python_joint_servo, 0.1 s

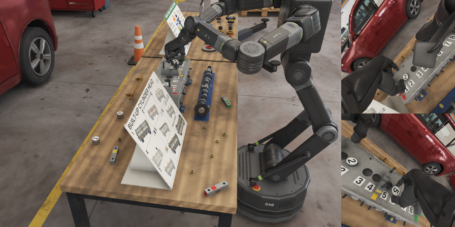R joints 81 4 -93 69 47 -71 74, 580 61 172, -1 0 -100, 100 0 -1, 17, tips 16 23 125, 16 65 126, 7 45 63, -10 43 56, -22 42 51. L joints 71 48 -65 96 61 -68 28, 560 218 244, 0 0 -100, -96 30 0, 29, tips 15 -16 124, 15 -78 126, 6 -44 74, -10 -40 66, -22 -39 60. Torso joints 374. Base. Camera 333 1588 860, 15 -82 -55, -99 -17 -1
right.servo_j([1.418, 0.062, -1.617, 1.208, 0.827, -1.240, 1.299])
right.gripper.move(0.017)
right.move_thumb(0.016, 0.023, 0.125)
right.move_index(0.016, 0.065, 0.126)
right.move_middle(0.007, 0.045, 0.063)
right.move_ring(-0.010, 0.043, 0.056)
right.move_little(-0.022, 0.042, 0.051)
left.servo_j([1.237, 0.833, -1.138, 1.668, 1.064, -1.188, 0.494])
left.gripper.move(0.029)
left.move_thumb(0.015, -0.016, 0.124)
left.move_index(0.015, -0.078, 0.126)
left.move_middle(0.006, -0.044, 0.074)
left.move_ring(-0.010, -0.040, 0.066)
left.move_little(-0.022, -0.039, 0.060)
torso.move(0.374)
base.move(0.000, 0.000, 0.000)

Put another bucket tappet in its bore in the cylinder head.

right.servo_j([1.394, -0.019, -1.611, 1.041, 0.820, -1.174, 1.240])
right.gripper.move(0.002)
right.move_thumb(0.018, 0.042, 0.120)
right.move_index(0.018, 0.046, 0.120)
right.move_ring(-0.010, 0.043, 0.055)
left.servo_j([1.236, 0.833, -1.138, 1.670, 1.064, -1.189, 0.496])
left.move_index(0.015, -0.078, 0.125)
left.move_ring(-0.010, -0.040, 0.065)
left.move_little(-0.022, -0.039, 0.059)
